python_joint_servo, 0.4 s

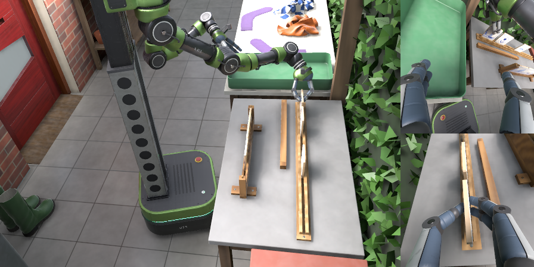R joints -20 42 42 121 76 29, 681 -191 96, -21 -71 -67, -96 28 0, 2, tips 0 -10 144, 12 9 146, -12 10 146. L joints 22 -18 130 80 -102 65, 429 143 192, 60 -51 -62, -33 -86 38, 126, tips 0 75 145, 12 -74 147, -12 -74 147. Torso joints 636. Base. Camera 168 -1556 1220, 1 74 -67, 99 -11 -11
right.servo_j([-0.346, 0.726, 0.735, 2.104, 1.326, 0.514])
right.gripper.move(0.002)
right.move_thumb(0.000, -0.010, 0.144)
right.move_index(0.012, 0.009, 0.146)
right.move_middle(-0.012, 0.010, 0.146)
left.servo_j([0.386, -0.306, 2.265, 1.403, -1.774, 1.141])
left.gripper.move(0.126)
left.move_thumb(0.000, 0.075, 0.145)
left.move_index(0.012, -0.074, 0.147)
left.move_middle(-0.012, -0.074, 0.147)
torso.move(0.636)
base.move(0.000, 0.000, 0.000)

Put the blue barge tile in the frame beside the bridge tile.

right.servo_j([-0.353, 0.564, 1.249, 2.148, 1.518, 0.217])
right.gripper.move(0.000)
right.move_thumb(0.000, 0.010, 0.134)
right.move_index(0.012, -0.007, 0.139)
right.move_middle(-0.012, -0.003, 0.140)
left.servo_j([0.387, -0.307, 2.266, 1.403, -1.775, 1.140])
